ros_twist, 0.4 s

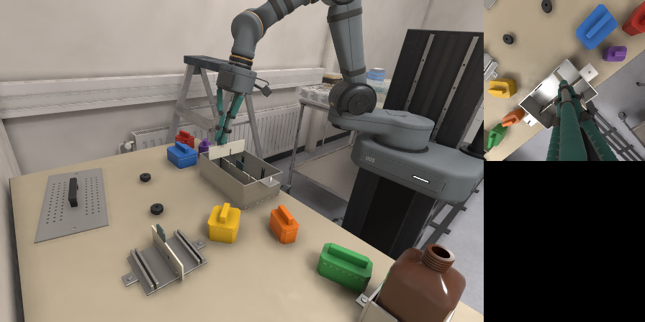R 459 -325 129, 24 -1 -97, -3 -100 0, 7. Base. Camera 876 233 409, -60 -66 -45, -76 64 7

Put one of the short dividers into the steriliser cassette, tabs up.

twist: {linear: {x: 0.000, y: 0.000, z: -0.024}, angular: {x: 0.00, y: 0.00, z: 0.00}}
gripper: {position: 0.000}
cmd_vel: {linear: {x: 0.000, y: 0.000}, angular: {z: 0.000}}
